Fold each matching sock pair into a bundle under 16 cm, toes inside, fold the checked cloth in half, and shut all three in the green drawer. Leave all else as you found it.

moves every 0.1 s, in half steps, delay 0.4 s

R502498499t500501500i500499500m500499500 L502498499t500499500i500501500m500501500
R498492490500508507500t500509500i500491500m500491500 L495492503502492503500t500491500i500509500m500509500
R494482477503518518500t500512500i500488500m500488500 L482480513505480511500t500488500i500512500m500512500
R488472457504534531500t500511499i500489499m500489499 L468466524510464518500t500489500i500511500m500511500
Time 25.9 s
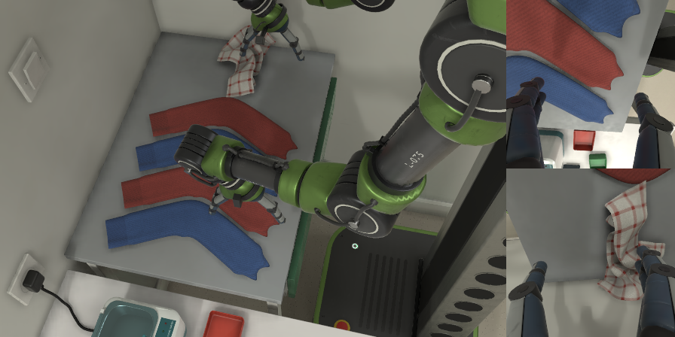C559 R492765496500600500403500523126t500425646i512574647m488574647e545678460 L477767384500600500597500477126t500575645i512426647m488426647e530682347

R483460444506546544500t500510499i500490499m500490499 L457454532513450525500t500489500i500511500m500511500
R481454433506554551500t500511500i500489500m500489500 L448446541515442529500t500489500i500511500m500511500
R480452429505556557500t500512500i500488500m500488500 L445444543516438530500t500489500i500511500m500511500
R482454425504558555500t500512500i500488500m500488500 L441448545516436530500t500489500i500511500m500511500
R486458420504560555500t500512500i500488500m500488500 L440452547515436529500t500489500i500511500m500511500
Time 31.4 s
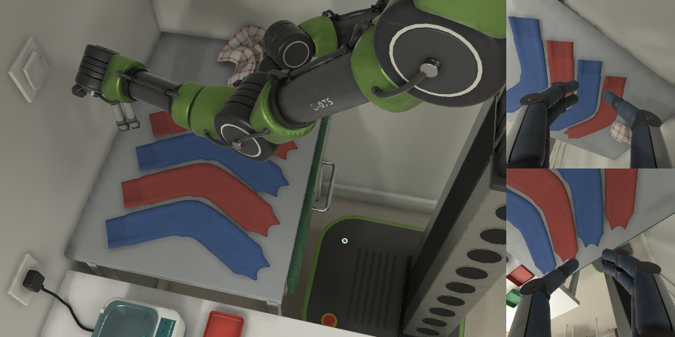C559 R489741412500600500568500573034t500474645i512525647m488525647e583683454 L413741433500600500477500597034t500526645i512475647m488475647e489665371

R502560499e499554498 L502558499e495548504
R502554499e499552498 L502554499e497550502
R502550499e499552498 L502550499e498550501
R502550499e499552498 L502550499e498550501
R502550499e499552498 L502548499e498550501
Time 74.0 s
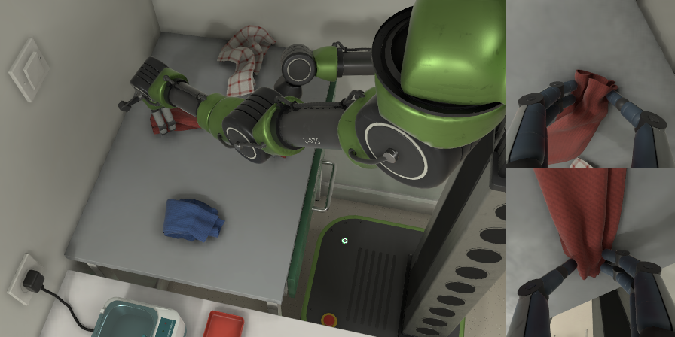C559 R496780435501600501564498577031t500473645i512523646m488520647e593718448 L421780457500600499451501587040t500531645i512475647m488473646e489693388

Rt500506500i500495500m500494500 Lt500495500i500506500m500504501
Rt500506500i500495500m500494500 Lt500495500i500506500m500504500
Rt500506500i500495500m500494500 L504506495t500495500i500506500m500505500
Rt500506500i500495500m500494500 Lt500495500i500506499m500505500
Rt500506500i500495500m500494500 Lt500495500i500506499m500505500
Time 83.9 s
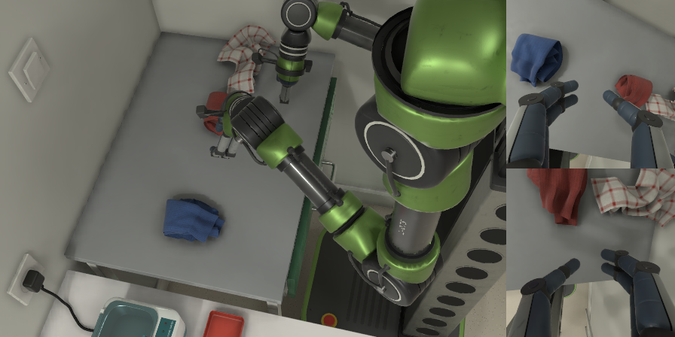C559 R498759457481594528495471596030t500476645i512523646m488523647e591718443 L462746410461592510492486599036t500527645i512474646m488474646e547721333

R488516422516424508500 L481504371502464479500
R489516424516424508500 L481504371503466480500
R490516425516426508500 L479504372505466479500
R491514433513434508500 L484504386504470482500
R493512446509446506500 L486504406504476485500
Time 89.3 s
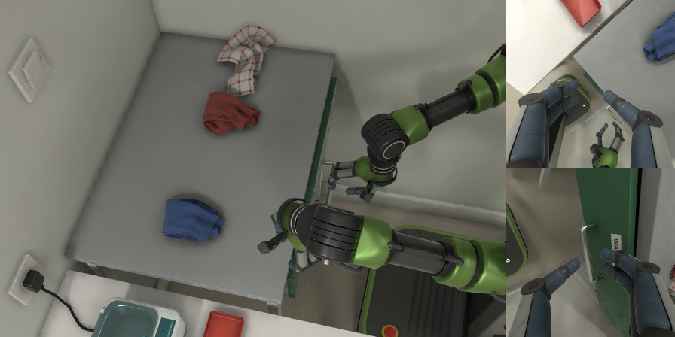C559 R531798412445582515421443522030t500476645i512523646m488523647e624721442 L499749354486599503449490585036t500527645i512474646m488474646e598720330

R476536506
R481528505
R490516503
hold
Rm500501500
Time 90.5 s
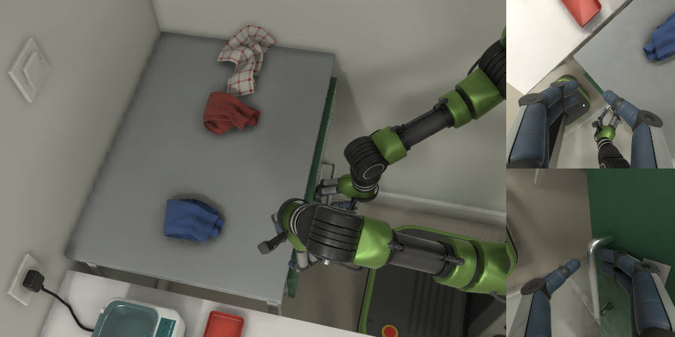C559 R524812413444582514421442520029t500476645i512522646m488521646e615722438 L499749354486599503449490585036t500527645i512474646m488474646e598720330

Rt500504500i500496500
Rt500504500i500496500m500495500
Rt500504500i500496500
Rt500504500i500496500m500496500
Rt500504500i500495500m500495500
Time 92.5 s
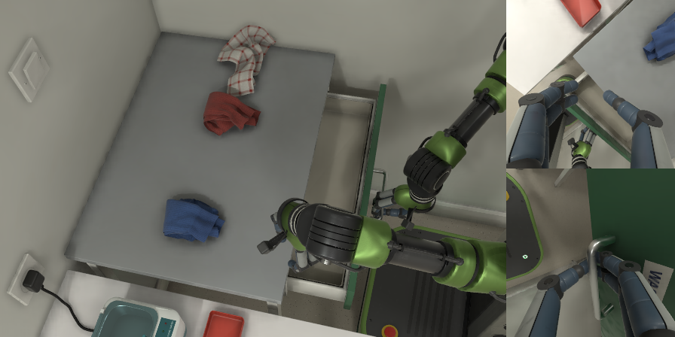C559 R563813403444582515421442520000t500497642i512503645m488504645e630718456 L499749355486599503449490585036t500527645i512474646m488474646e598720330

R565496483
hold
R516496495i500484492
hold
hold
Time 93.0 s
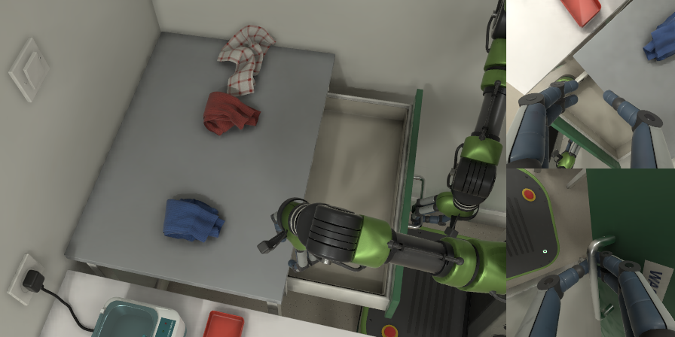C559 R581813399444582514421442520000t500497642i512503645m488503646e622717466 L499748355486599503449490585036t500527645i512474646m488474646e598720330

hold
Rt500513493i500488494m500489495 L502500499t500505500i500495500m500495500
Rt500504498i500496498m500496498 Lt500513500i500487500m500487500
Rt500499500i500501500m500501500 Lt500521500i500479500m500479500
R503494498t500498500i500502500m500502500 Lt500525500i500475500m500474500
R512484496t500497500i500503500m500503500 Lt500527500i500473500m500473500
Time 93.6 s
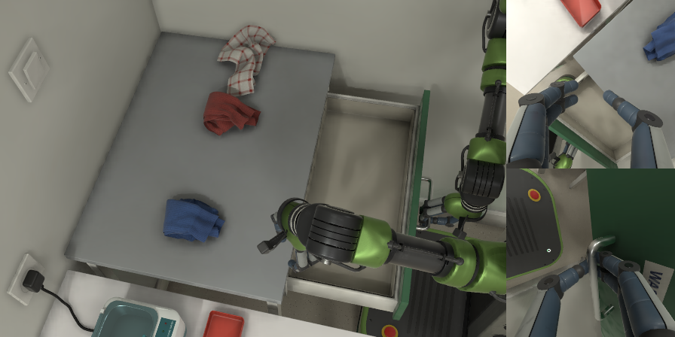C559 R583813398444582514421443520000t500497642i512503646m488503646e622717467 L499749355486599503449490585037t500528645i512473646m488473646e598720330

R524472494t500496499i500503499m500503499 Lt500527500i500473500m500473500
R533452490500502500500t500486501i500514499m500513499 L503498500t500520500i500484501m500484501
R536434487500508497500t500477500i500521498m500517498 Li500489499m500490500
R511410484498526494500t500470500i500530497m500526498 Lm500496499
R479396486497544490500t500470501i500529500m500529500
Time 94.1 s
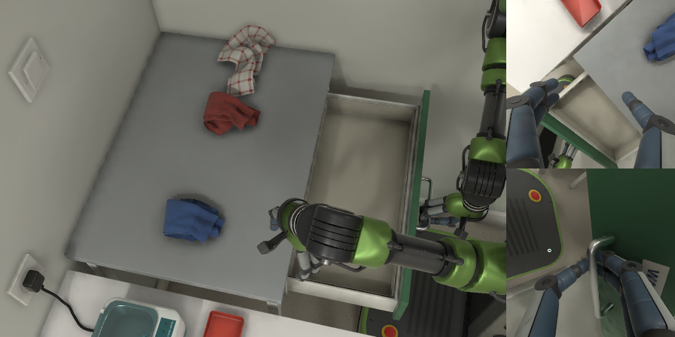C559 R585810398444582514421443520006t500488644i512511647m488512647e621716468 L499749354486599503449490585119t500569646i512432647m488433647e598720330

R452384487496558488500t500474501i500526501m500528501
R440382491496564488500t500476501i500522501m500527501 Lm500499500
R427388503493566488500t500475500i500537499m500524500
R419400522491564485500t500481500i500522500m500521500
R411418548486558485500t500489499i500510500
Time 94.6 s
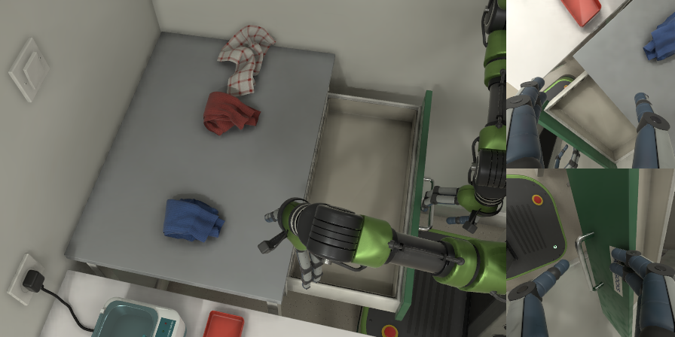C559 R585792395453585523424447538073t500452646i512539646m488544647e623716469 L500748355486599503449490585126t500576646i512426647m488427646e598720330

R409436568481550489500i500504500m500507499
R408452584478546492500i500502500m500502500
R408460591476542496500
R408464594476542498500
R408464594476540501500 L498500501
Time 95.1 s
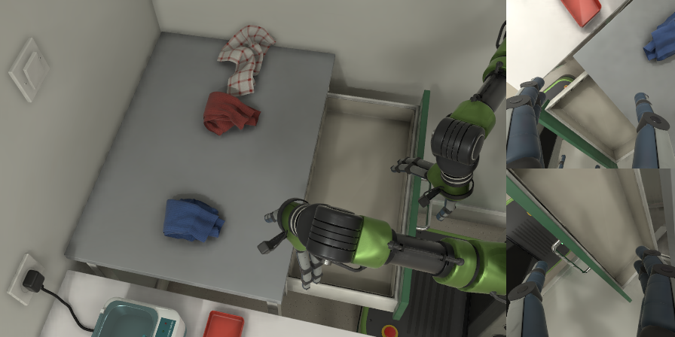C559 R568772401476592531443460572126t500426646i512572647m488573647e633717457 L499749354486599503449490585126t500576646i512426647m488426646e598720330

R407464592475540507500 L485504509499506498500
R408464594475540510500 L467508520499512498500
R408466594477540513500 L448514530498520497500
R407468592479540516500 L432516540498524497500
R403472587482538516500 L424520546496528495500
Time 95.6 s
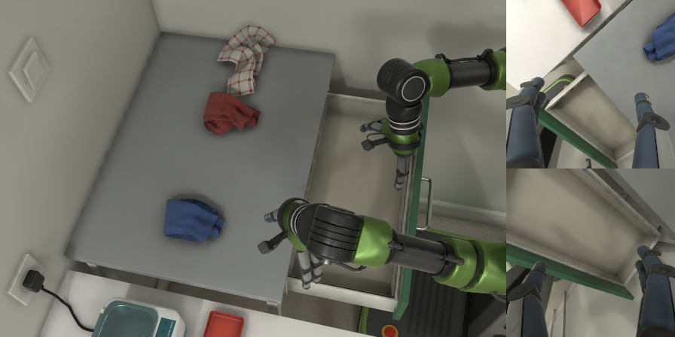C559 R547763422486598517471480594126t500425645i512574646m488574647e635719441 L498749355487599503450490586126t500576646i512426647m488426646e597720330

R397480579484536515500 L424520549496528495500
R389490568488530507500 L424520549496528495500
R382500556492524499500 L424518549499528496500
R379506546494520492500 L423520547499530496500
R375510541494520489500 L423520547499530496500
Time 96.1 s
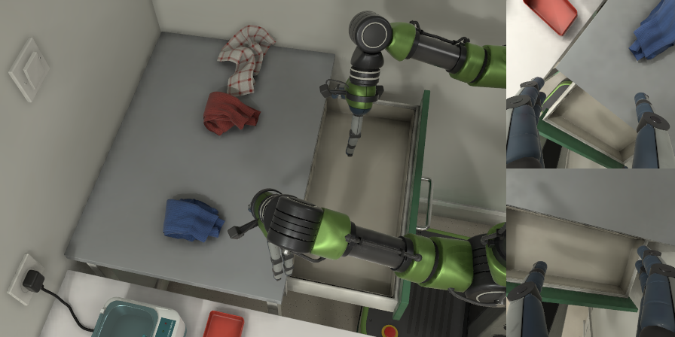C559 R528757438480598507498492600126t500425645i512574646m488574647e622721435 L485753363490599503465494593126t500576646i512426647m488426646e579722332

R374512537495520486500 L423520547498530497500
R376514535496520488500 L424518546496528495500
R376514535496520488500 L425518547496528495500
R376514535494520489500 L424518549498528497500
R374514537494520489500 L424520549498528497500
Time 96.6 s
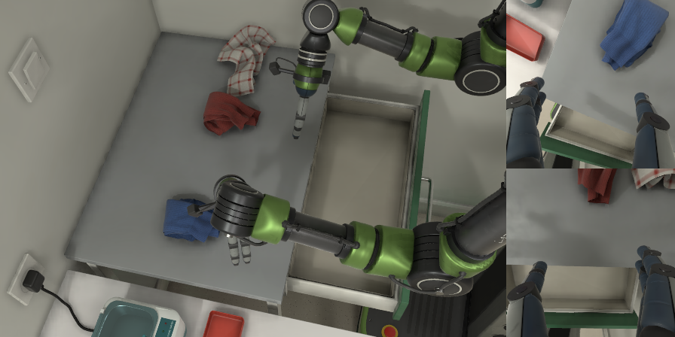C559 R502759449486599504514498599126t500425645i512574646m488574647e594720442 L468758374495600503486497599126t500576646i512426647m488426646e557718337

R377512534494518489500 L425520547498528497500
R395510531495516491500 L436516542498524497500
R417508524498512494500 L449510532499520498500
R453504514500508497500 L471504518
L489500509500506500500
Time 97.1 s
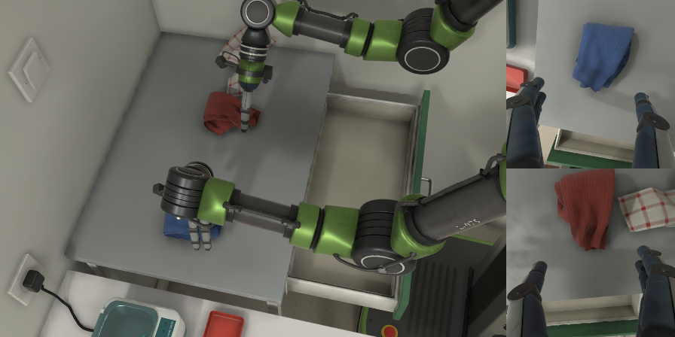C559 R475763457497600501529500596126t500425645i512574646m488574647e565708450 L451763384499600501507499600126t500576646i512426647m488426646e535708344

L501498502
hold
hold
hold
R499510498t500505500i500495500m500495500 L500510497t500494500i500505500m500505500
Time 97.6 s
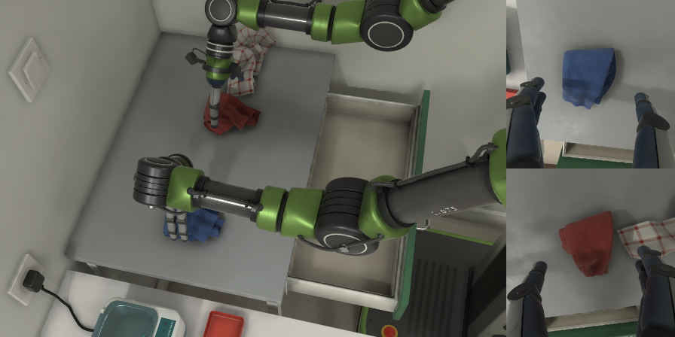C559 R464764460500600500534500594126t500425645i512574646m488574647e553699454 L444764388500600500516500599126t500576646i512426647m488426646e525701347

R499522498 L500520497
R498534497t500505500i500495500 L500534497i500505500m500505500
R498544497t500505500i500495500m500497499 L499542498t500497499i500504500m500505500
R496548498m500496500 L498550497i500501500m500501500
R496550498t500501500i500499500m500501500 L498550497t500494501i500504501m500504501
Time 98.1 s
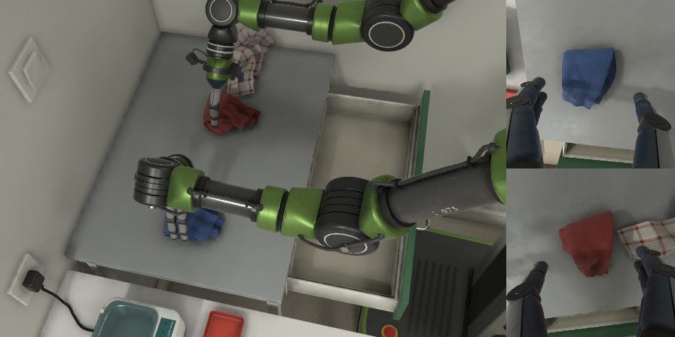C559 R463766460500600500534500594124t500429646i512570647m488570647e553698454 L444766388500600500516500599123t500571646i512430647m488430647e525701347

R496542498t500505501i500496501m500497501 L499544496t500498500i500502500m500501500
R498534497t500500499i500500499m500498500 L502534496t500493502i500505501m500505501
R500518497t500503501i500498501 Lt500501499i500500499m500500499
Rt500498499i500501499 L502506499
Ri500501500 Lt500503499
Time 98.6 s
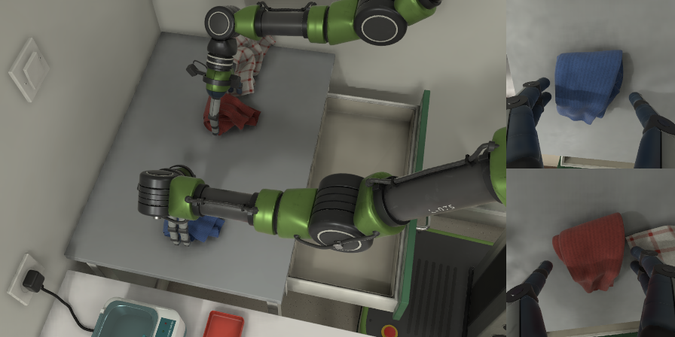C559 R462776459500600500534500594115t500434646i512565647m488568647e548694454 L443776388500600500516500599113t500565646i512435647m488435647e522699348

Lm500499500
Rt500499500
hold
hold
hold
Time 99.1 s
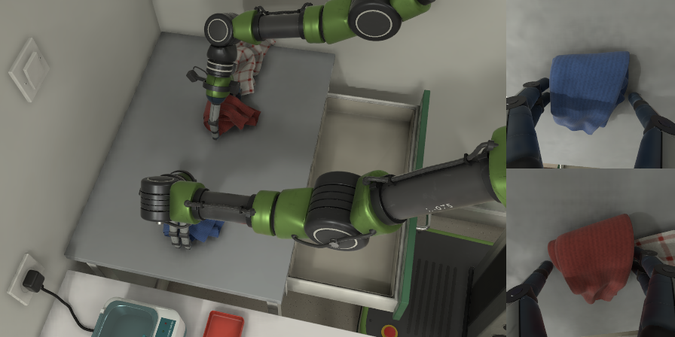C559 R462779459500600500534500594114t500434645i512565647m488565647e546692455 L443779387500600500516500599114t500566646i512435646m488435647e521698348

R506496498 L504496499
hold
hold
R504496499
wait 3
R504498499t500509500i500492500m500493500 Lt500492500i500509500m500508500
Rt500512500i500489500m500489500 L503500500t500488500i500513500m500512500
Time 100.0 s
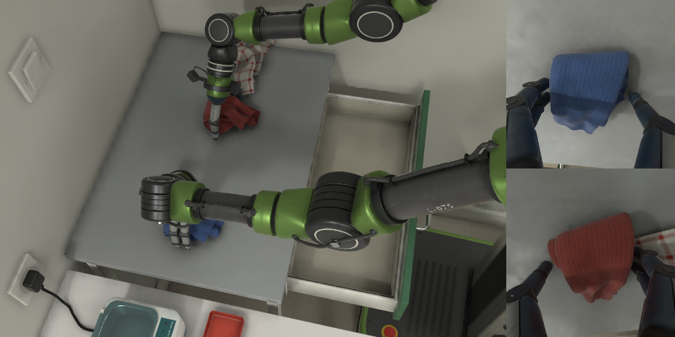C559 R462779459500600500534500594114t500434645i512565647m488565647e547693455 L443779387500600500516500599114t500566646i512435646m488435647e521698348

Rt500512500i500489500m500489500 Lt500489500i500513500m500512500
Rt500512500i500489500m500489500 L502498499t500489500i500513500m500512500
Rt500512500i500489500m500489500 Lt500488500i500513500m500512500
R502498499t500512500i500489500m500489500 L503498498t500489500i500513500m500512500
Rt500512500i500488500m500489500 L504498499t500489500i500512500m500512500
R502496499t500512500i500488500m500489500 L504496499t500488500i500512500m500512500
R504496499t500512500i500488500m500488500 L503496500t500488500i500512500m500512500
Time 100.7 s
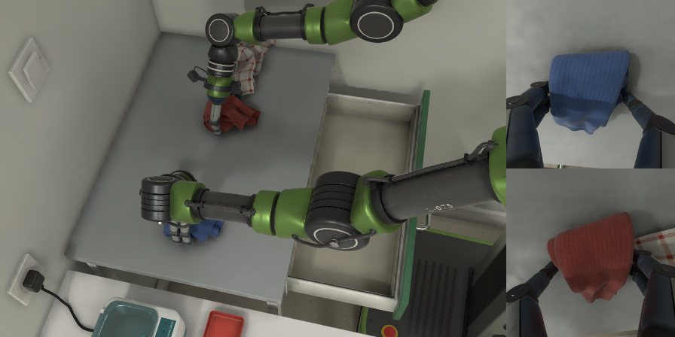C559 R462779459500600500534500594080t500452646i512549647m488549647e547693455 L443779387500600500516500599079t500549646i512454646m488452647e521698348

R504498499t500512500i500488500m500488500 L503498500t500488500i500512500m500512500
R504498499t500512500i500488500m500487500 Lt500488500i500512500m500512500
Rt500506500i500488500m500488500 Lt500489500i500505500m500511500
Rt500506500i500494500m500494500 Lt500494500i500505500m500506500
Rt500501499 Lt500496499m500503499
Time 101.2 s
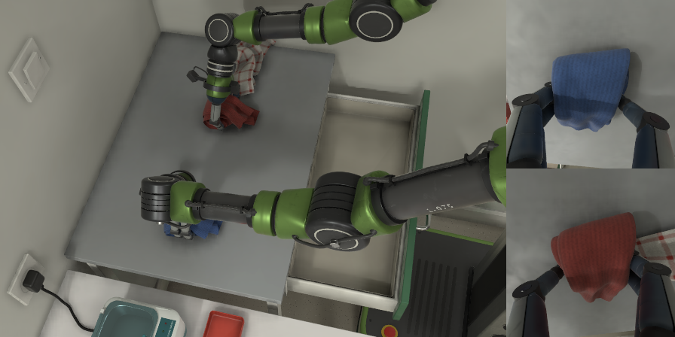C559 R462779459500600500534500594049t500468646i512534647m488534647e547693455 L443779387500600500516500599048t500534646i512470647m488468647e521698348

Rt500508498i500495498m500495498 Lt500490497i500509498m500507498
Rt500514496i500490497m500490497 L503496498t500485494i500512496m500511496
Rt500517494i500487496m500487496 L503498498t500488496i500510497m500510497
Rt500512496 Lt500495499i500505499m500506499
Rt500505499i500495499m500495499 Lt500500501i500501501m500502501
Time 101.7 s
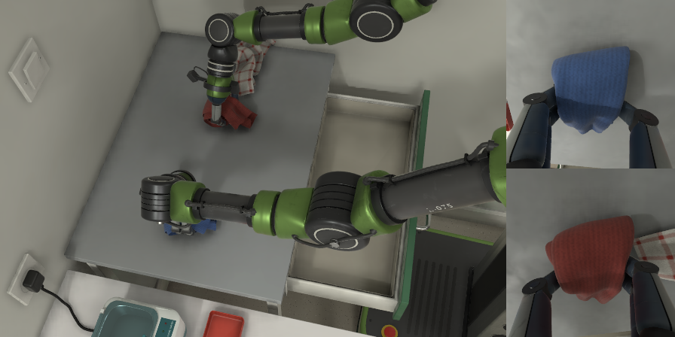C559 R462779459500600500534500594028t500477645i512523647m488522647e547693455 L443779388500600500516500599025t500521645i512480646m488479646e521698348

Rt500501501i500498500m500498500 L503496500t500501501i500500501m500500501
Rt500499501i500500501m500500501 Lt500501501i500500501
Rt500499501 L503498500t500501501
Rt500499501i500500501 Lt500501501i500500501
Rm500499500
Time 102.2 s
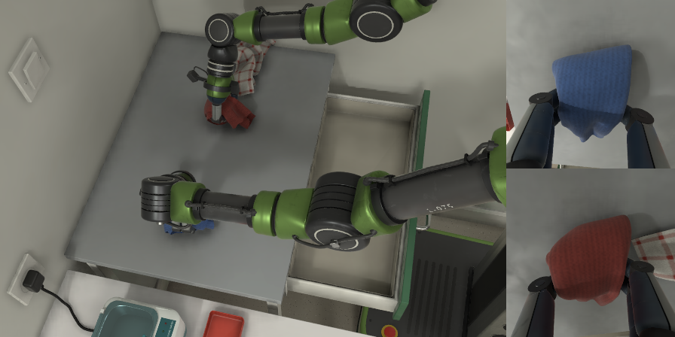C559 R462779459500600500534500594011t500487643i512515645m488515645e547693455 L443779387500600500516500599012t500514644i512486645m488484646e521698348

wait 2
Rt500500501i500500499m500499500
Ri500501500 Lm500500501
Lt500501500
Rt500501499i500499500
Ri500499500
R504494499 L504494499t500499500
R516474495 L515474496501498502500
R532452493 L532452493
R564434491500500503500 L559434488501496504500
R592430495 L585430482501496504500
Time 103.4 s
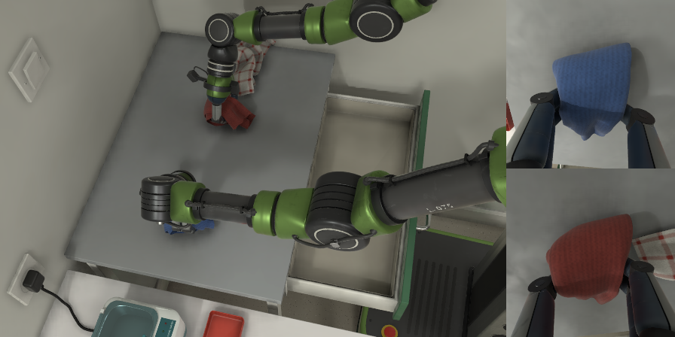C559 R462778459500600500534500594016t500484645i512517646m488516646e547693455 L444778387500600500516500599016t500517645i512485647m488483647e521698348

R616446499 L610444478500496503500
R628466505501502502500 L624464477
R634484510 L630484478498498501500
R635492512 L631492480
R637494513502502499500 L631494480
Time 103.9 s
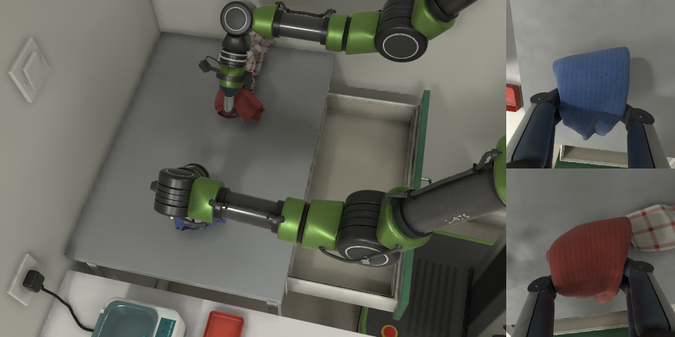C559 R475767458498600500534500594016t500484645i512517646m488516646e566708451 L456767385497600501513500599016t500517645i512485647m488483647e539711343

R637494513 L630494478
R637496513 L631494477
R635496512502502499500 L631496477500500500500
R635496512 L631496477
R634498510 L630500478
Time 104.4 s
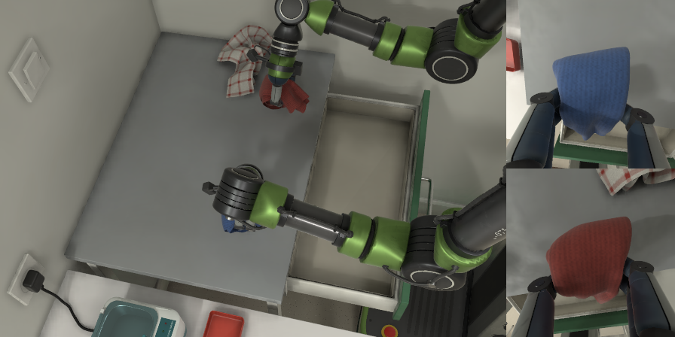C559 R503764460497600501535500594016t500484645i512517646m488516646e592719445 L483764380496600500512500599016t500517645i512485647m488483647e565720337

R631510510501502502500 L627514478500498500500
R627526508 L620532478
R610556506500498497500 L601562480499500498500
R591582503498494494500 L582588485500502497500
R563608500498492491500 L557610489500504497500
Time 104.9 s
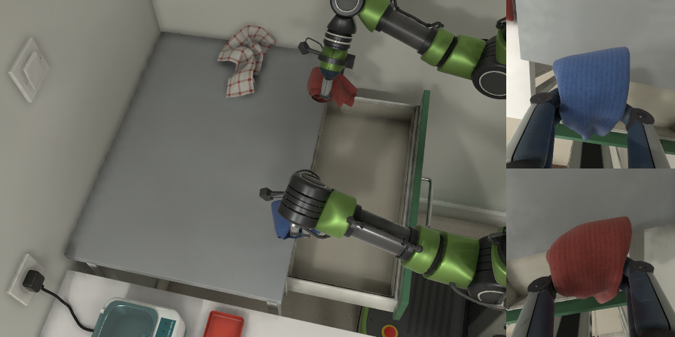C559 R535765463496600502537500593016t500484645i512517646m488516646e615722436 L514765375495600500512501599016t500517645i512485647m488483647e591721328

R543622497497492492500 L538622491502504496500
R529628495497492492500 L527626492
R525628493497492492500 L525624493502502496500
R528618494497494492500 L529614492500502497500
R534604492498494494500 L534600492
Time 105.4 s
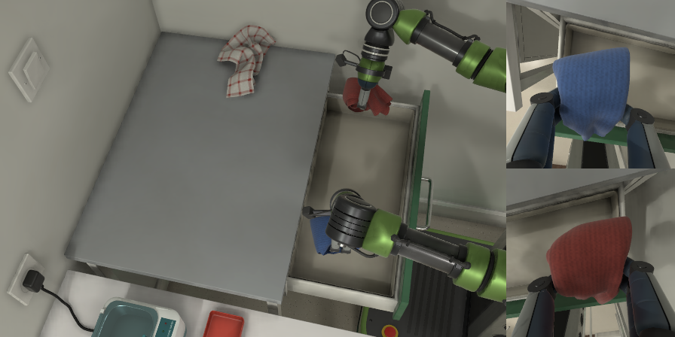C559 R550782464499600501533500594016t500484645i512517646m488516646e625721428 L528783372497600500513500599016t500517645i512485647m488483647e606718321

R540580489 L540578489
R544560489 L544558489
R541542488 L541540488
R534528492 L533528490
R522516493 L521516494
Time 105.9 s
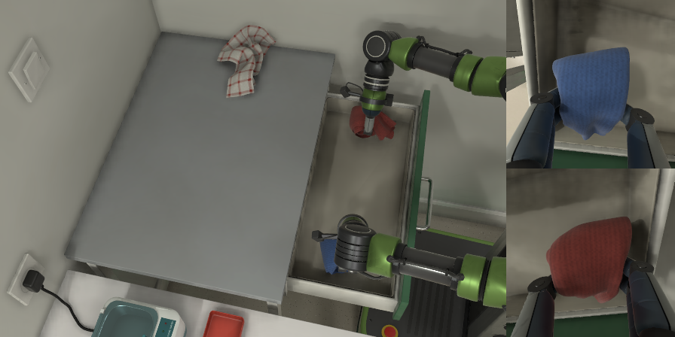C559 R557807462504600498529500596016t500484645i512517646m488516646e623721430 L534807371499600500515500599016t500517645i512485647m488483647e605718321

hold
hold
hold
hold
hold
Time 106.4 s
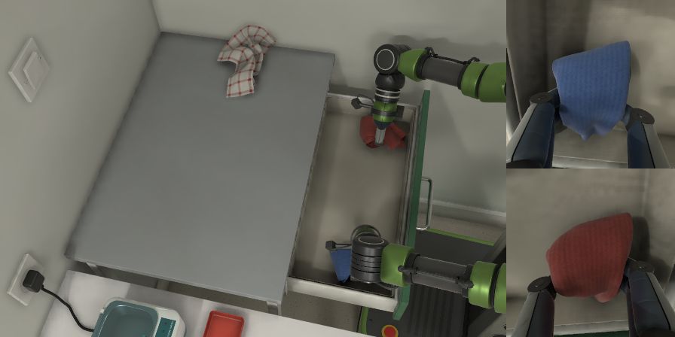C559 R563813460504600498528500596016t500484645i512517646m488516646e625720427 L540813369499600500515500599016t500517645i512485647m488483647e608717319

R500502500t500498501i500502501m500502501 L500502500t500502501i500497500m500498500
Rt500486502i500513502m500514502 Lt500514502i500486501m500487501
Rt500473501i500525501m500526501 Lt500526501i500475501m500475500
Rt500472499i500526500m500525499 L500500500t500528499i500474500m500475499
Ri500525498m500519498 Lt500524498i500474498m500481499
Ri500520498m500510499 Lt500517498i500486498m500490499
Ri500515498 Lt500511498i500494499
Rt500499500 Lt500504499i500501500
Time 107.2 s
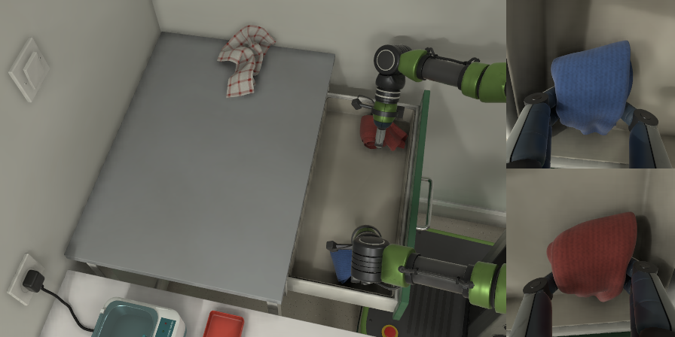C559 R563813460504600499528500596058t500461647i512535647m488537648e625720427 L540813369499600501515500599057t500538646i512465648m488463648e607717319

Lt500496501
Ri500496501 L502500499t500494501i500501500
Ri500493501 Lt500495501
R502496499i500493501 L502496499
R502484499i500495501 L500484500
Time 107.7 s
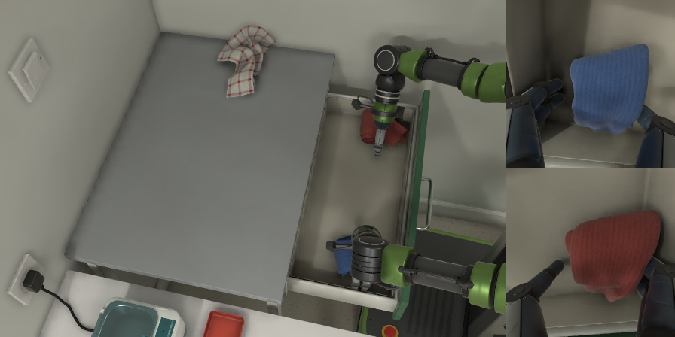C559 R563813460504600499528500596082t500452645i512555645m488547647e624721427 L540813369499600500515500599083t500553644i512453646m488453647e607717319

R502468499 L500468500
R500448500 L500450500
R500436500 L502436499
R500428500 L500428500
R496422501 L497422500
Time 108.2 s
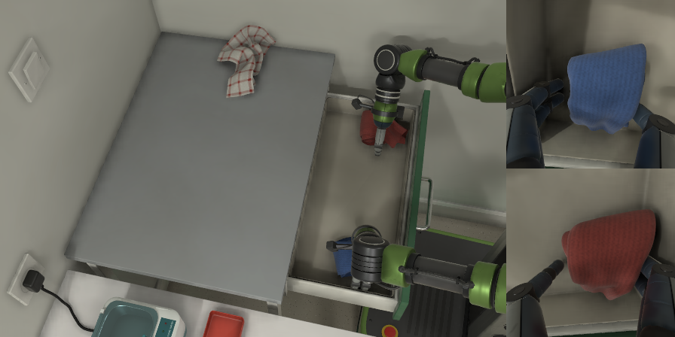C559 R563812460504600499528500596079t500452645i512548646m488547647e625720427 L540812369499600500515500599078t500549645i512453646m488453647e608717319

R491410502503502498500 L490410503
R487398503508504494500 L485396504500498497500
R482388503508506491500 L484388505
R480386503508506491500 L482386503499496498500
R482400503507504492500 L485400504
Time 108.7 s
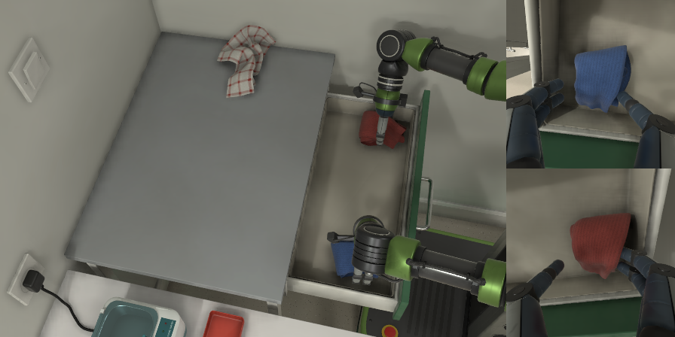C559 R562797461504600499529500596078t500452645i512547647m488547647e629719424 L540797369499600501515500599078t500549645i512453646m488453647e613715317

R487422503506504495500 L487420503
R493452501505502496500 L491452502
hold
L500494500
hold
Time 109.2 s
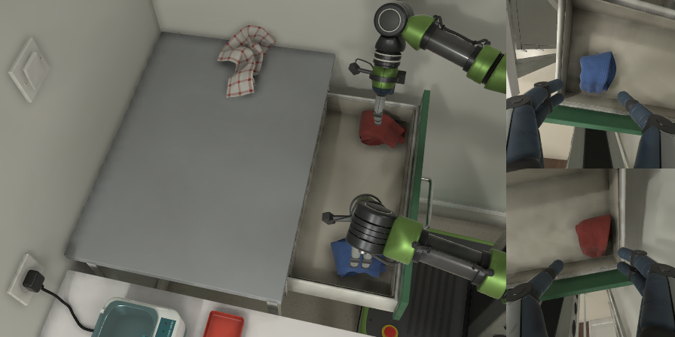C559 R559775461509599505532493595078t500452645i512547647m488547647e629720426 L536775370499600500513500599078t500549645i512453646m488453647e613715317

hold
hold
R500500500
R498502501 L500502500
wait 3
R476486506t500505500i500496500m500496500 L485490504t500495500i500505500m500504500
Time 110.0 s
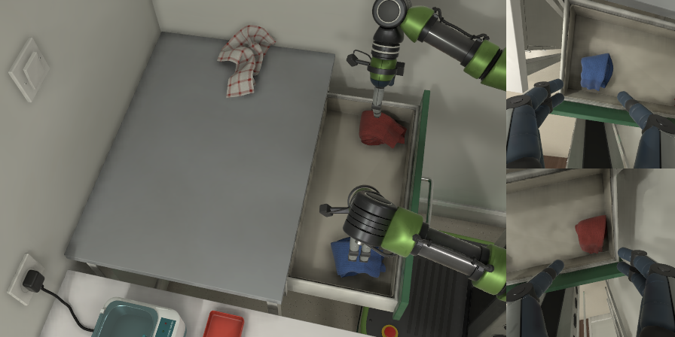C559 R558771462511599506532491594078t500452645i512547647m488547647e629720426 L535771370500600500513500599078t500549645i512453646m488453647e612716318

R451472512t500512500i500488500m500488500 L471480508t500488500i500512500m500512500
R419458520t500512500i500488500 L449470512t500488500i500512500m500512500
R396454525500502500500t500512500i500488500m500488500 L437466513t500488500i500512500m500512500
R380462527498510501500t500501500i500499500m500499500 L426466509502496499500t500499500i500501500m500501500
R374472529496518505500t500506499i500496499m500495499 L421468503500494500500t500495499i500504499m500504499
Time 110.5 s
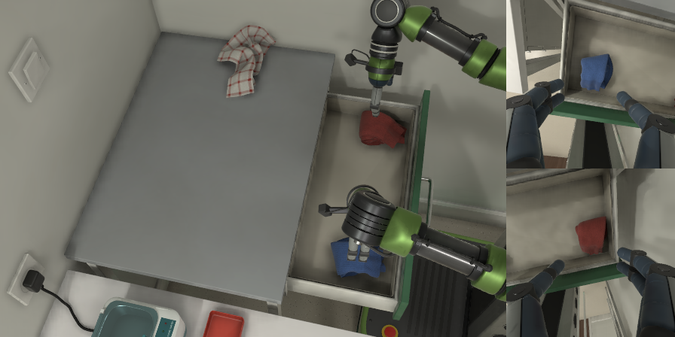C559 R553768463511599506532491594064t500459645i512540647m488540647e626720429 L532769371499600500513500599064t500541645i512460646m488460647e610716319

R372484531496522508500t500503500i500496500m500496500 L418476492500486500500t500497500i500503500m500504500
R371490529497524510500t500505500i500495500m500495500 L419482487500478500500t500495500i500505500m500505500
R371494529499524508500i500495500m500496500 L420488478500472500500t500496500m500505500
R371494529499524508500t500505499m500496499 L420492476500470500500m500502500
R369494530499524508500t500501500i500498500m500498500 L419496474498472501500t500491498i500507499m500507499
